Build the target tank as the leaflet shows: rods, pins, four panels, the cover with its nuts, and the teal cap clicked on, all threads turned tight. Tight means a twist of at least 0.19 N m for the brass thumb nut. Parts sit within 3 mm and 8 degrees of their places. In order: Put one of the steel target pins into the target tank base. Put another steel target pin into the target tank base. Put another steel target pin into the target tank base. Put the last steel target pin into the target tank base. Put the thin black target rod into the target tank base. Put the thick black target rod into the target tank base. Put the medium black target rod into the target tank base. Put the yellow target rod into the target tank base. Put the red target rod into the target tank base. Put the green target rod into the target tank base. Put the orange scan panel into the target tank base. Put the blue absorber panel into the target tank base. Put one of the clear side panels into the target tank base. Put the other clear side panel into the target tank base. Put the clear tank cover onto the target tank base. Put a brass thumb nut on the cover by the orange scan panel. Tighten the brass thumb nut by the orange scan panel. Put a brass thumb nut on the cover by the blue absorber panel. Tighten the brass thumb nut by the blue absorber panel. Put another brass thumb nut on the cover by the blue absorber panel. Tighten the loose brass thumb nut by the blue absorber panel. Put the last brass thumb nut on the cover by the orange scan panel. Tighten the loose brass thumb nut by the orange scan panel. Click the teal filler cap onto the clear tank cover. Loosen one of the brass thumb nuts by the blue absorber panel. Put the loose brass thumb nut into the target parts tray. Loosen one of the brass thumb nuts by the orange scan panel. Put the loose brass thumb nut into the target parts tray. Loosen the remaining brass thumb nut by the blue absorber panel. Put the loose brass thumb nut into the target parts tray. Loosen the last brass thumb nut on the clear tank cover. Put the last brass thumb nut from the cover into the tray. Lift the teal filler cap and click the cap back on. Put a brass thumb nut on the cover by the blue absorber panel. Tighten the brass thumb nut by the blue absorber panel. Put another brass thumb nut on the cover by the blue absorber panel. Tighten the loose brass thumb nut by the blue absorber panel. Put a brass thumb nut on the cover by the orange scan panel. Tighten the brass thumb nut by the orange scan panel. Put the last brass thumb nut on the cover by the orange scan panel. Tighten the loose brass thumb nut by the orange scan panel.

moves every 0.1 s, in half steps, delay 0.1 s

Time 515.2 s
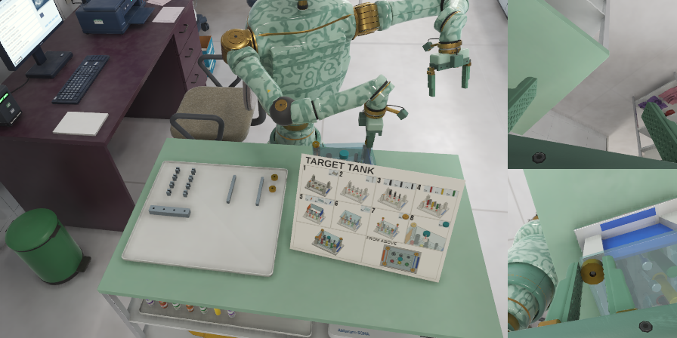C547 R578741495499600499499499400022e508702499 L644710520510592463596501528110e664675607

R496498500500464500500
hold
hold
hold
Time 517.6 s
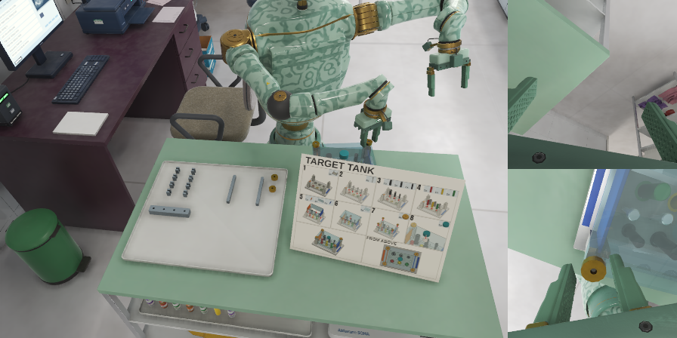C547 R578741495499600499407498462036e506693495 L644710520511592463596500528110e664675607

R500498500500610500500
R500498500500612500500
R499498502500612500500
R499498502500612500500
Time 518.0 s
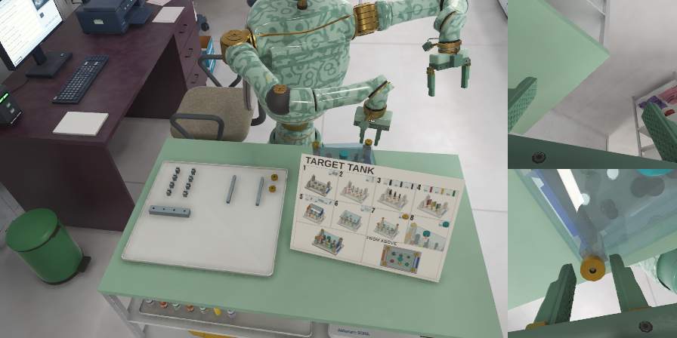C547 R578741495499600499410499543036e506687494 L644710520511592462596500528110e664675607

R499498502502610501500
R499498502502610501500
R499500502500610500500
R499500502500612500500
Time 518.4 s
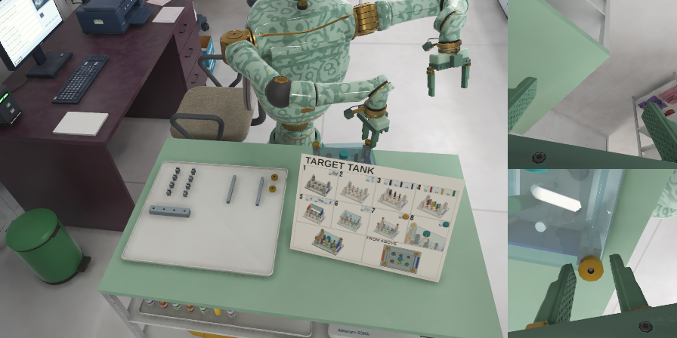C547 R577741495499600499471500596036e506680494 L644710520511592463596500528110e664675607

R499498502502610501500
R500498500502610501500
R500498500500610500500
R499498502500610500500
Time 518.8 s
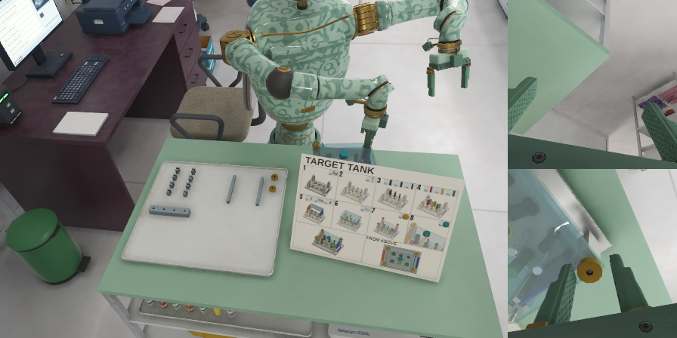C547 R578741495498600500552501586036e507673495 L644710520511592463596500528110e664675607

R499500502500606500500
R499500502500600500500
R500498500500590500500
R500498500501576498500
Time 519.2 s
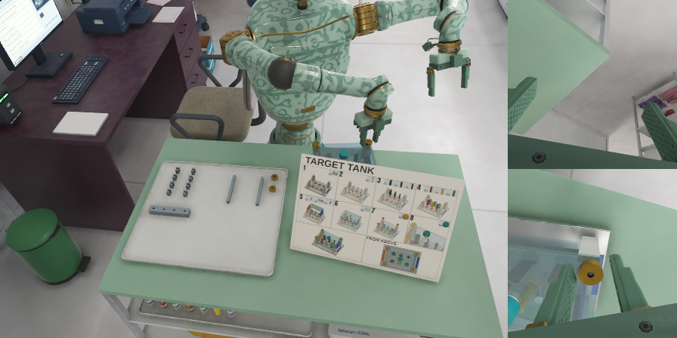C547 R578741495498600499597502525036e508666497 L644710520511592463596500528110e664675607

R499498502501556498500
R499500502500538500500
R499498502500520500500
hold
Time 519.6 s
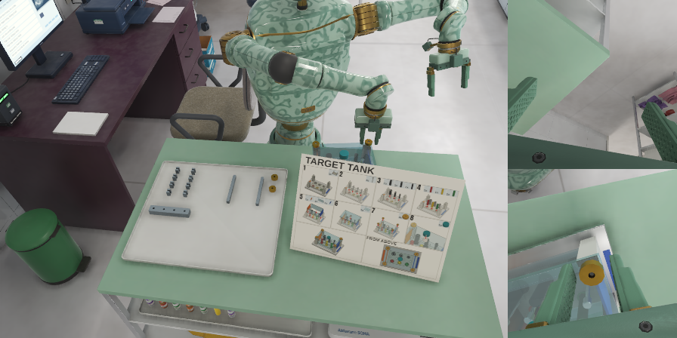C547 R578741495499600499599501486036e509662499 L644710520511592463596500528110e664675607

hold
R500500500500498500464
hold
R502500501500500500500
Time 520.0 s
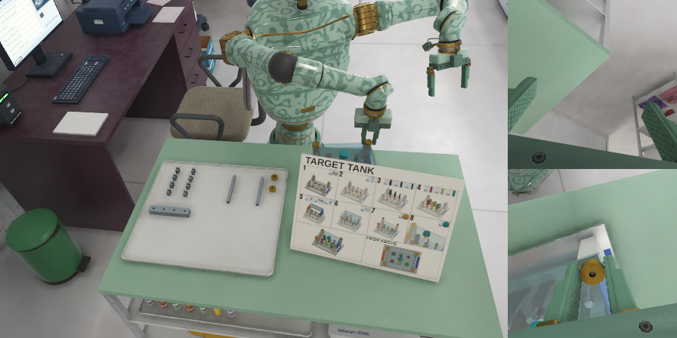C547 R577741495499600499599501486023e509662499 L643710520511592462596500528110e664675607

hold
R502500501500496500500
R502498501500478500500
R500498500500458500500
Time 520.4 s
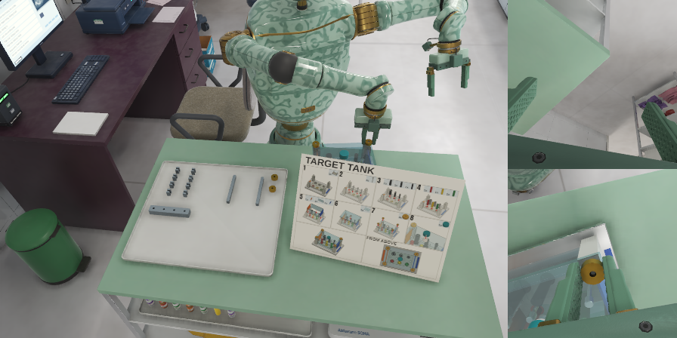C547 R577741495498600499599501489022e509662499 L643710520511592462596500528110e663675607

R501498498501448498500
R499498497501442498500
R499498497499422497500
R501498498498402499500
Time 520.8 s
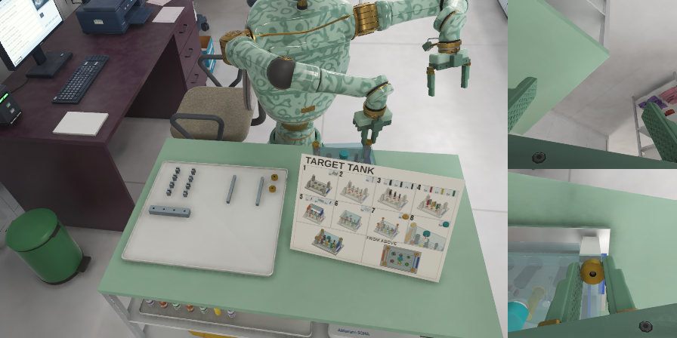C547 R577741495498600500596502530022e508665497 L644710520511592462596500528110e664675607

R501498498500394500500
R503498499501390498500
R503498499499392497500e494528493
R503498499499392497500
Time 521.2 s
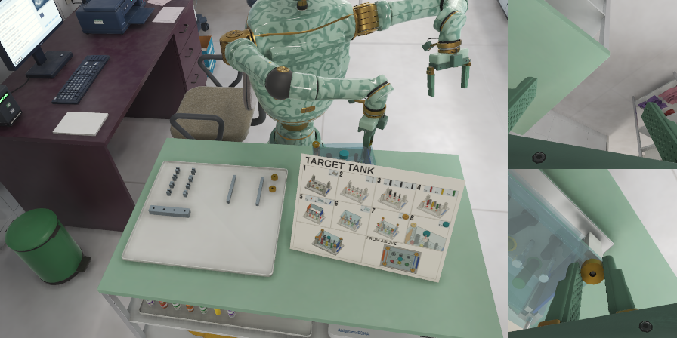C547 R577741495498600500546501589022e506673495 L643710520511592462596500528110e664675607

R503498499501392498500
R504498500501390498500
R504498502499390497500
R504498502499390497500
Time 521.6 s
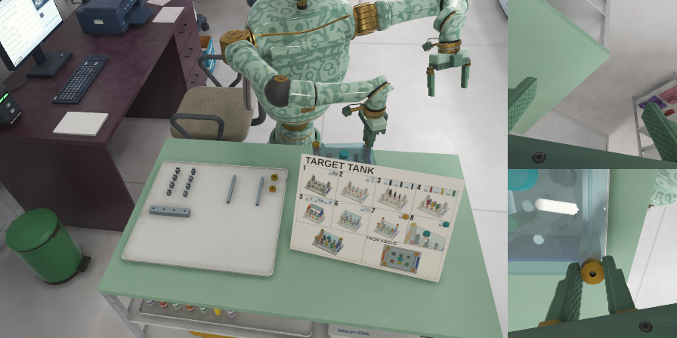C547 R577741495498600500469500595022e506679494 L643710520511592463596500528110e664675607

R503498503501390498500
R503498503501390498500
R503498503499392497500
R502498505499392497500
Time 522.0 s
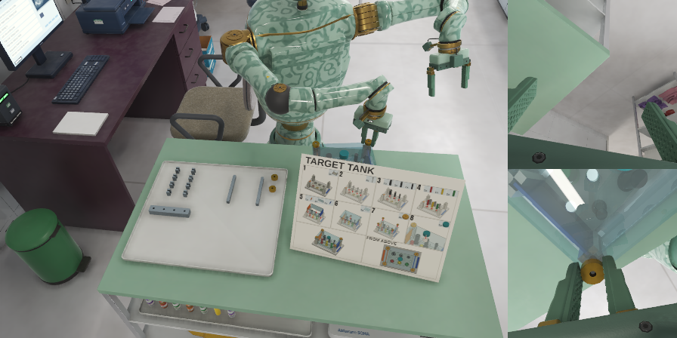C547 R577741495498600500410499544022e505686494 L644710520510592463596500528110e664675607

R502498505501390498500
R500498504501390498500
R500498504500390500500
R499498506500392500500
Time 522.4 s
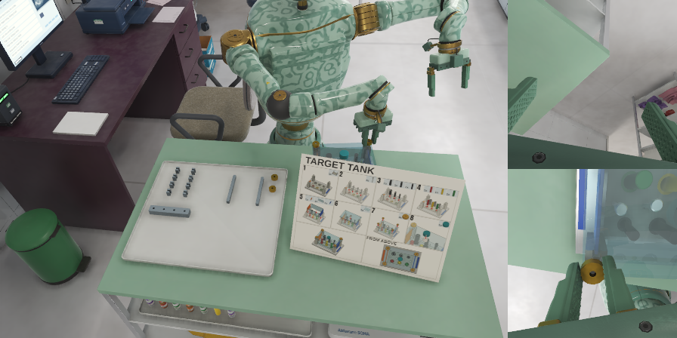C547 R578741495499600499406498465022e506692495 L644710520510592463596500528110e664675607

R498498506500390500500
R498498506500390500500
R497498503500390500500
R497498503500392500500
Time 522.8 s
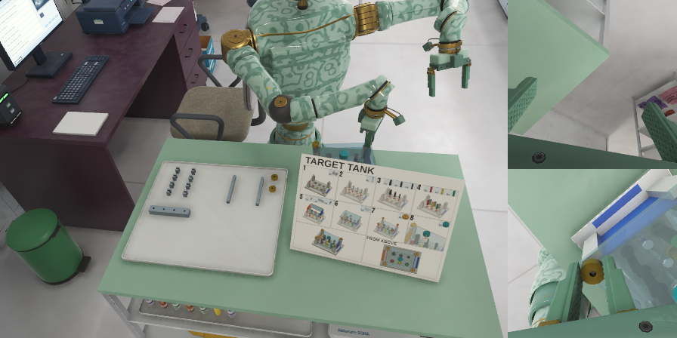C547 R578740495499600499460499408022e507698497 L644710520510592463596501528110e664675607

R497498503500400500500
R495498502500414500500e505528513
R496498500500448500500
R496498500500480500500
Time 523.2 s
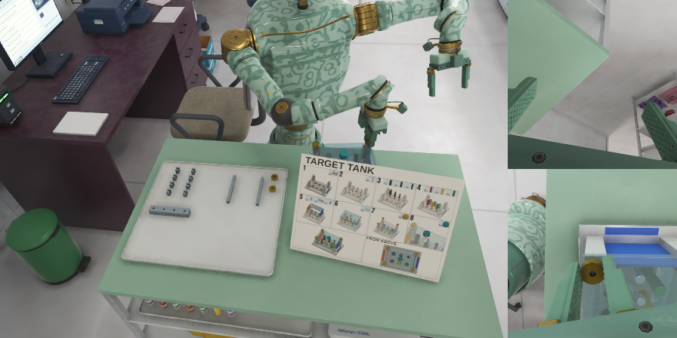C547 R578740496499600499526500403022e508703499 L644710520510592463596501528110e664675607

hold
hold
R496498500500478500500
R496498500500458500500
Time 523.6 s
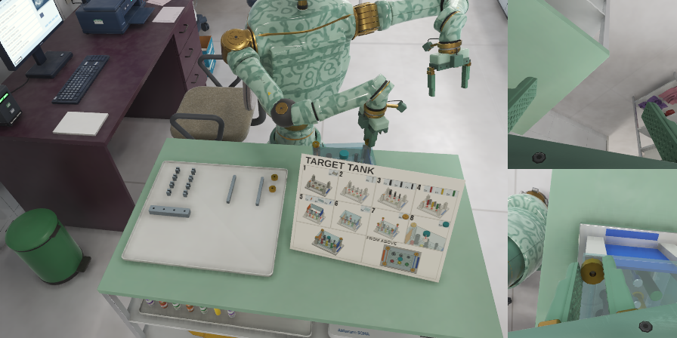C547 R578740496499600499532500405022e509704500 L644710520510592463596501528110e664675607

R496498500500468500500
hold
hold
R496498498500498500514
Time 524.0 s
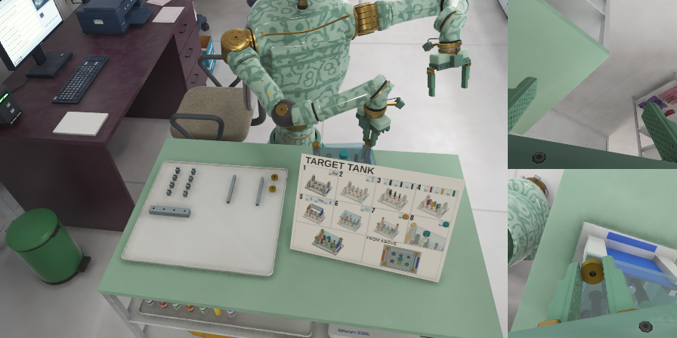C547 R578740496499600500548500412022e509706501 L644710520510592463596500528110e664675607

hold
hold
hold
R499500502500508500500
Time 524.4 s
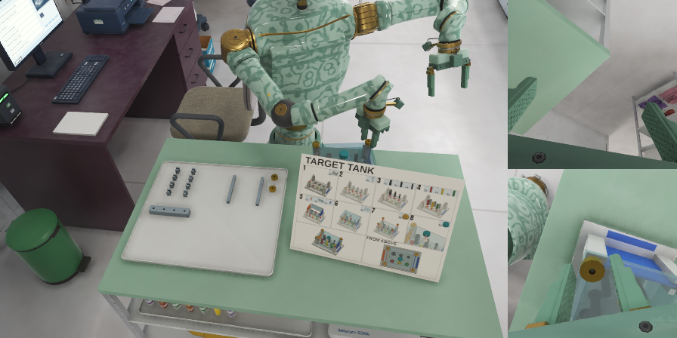C547 R578740495499600500549500413036e509706501 L643710520511592462596500528110e663675607

R499500502500546500500
R498498499499588502500
R500498500500608500500
R499498502500612500500
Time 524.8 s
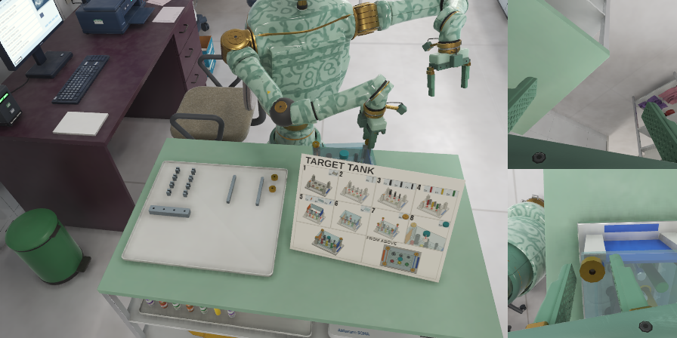C547 R578740495499600499507499400036e508703499 L644710520511592463596500528110e663675607

R499498502502610501500e494476489
R499498502502610501500
R500498500500612500500
R500498500500612500500
